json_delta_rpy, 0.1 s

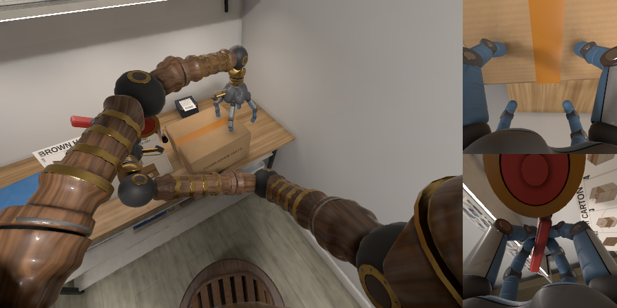R 606 294 384, 90 43 1, -41 86 -31, 18, tips 0 -18 174, 23 8 176, 7 19 175, -15 -7 175. L 803 -162 191, -2 1 -100, 41 91 0, 157, tips 0 89 178, 87 0 179, 0 -88 179, -88 0 179. Base. Camera 112 -14 777, 61 -11 -78, -18 -98 0

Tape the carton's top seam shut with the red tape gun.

{"right": {"grip": 0.01}, "left": {"position": {"x": 0.0, "y": -0.6, "z": 0.1}}}
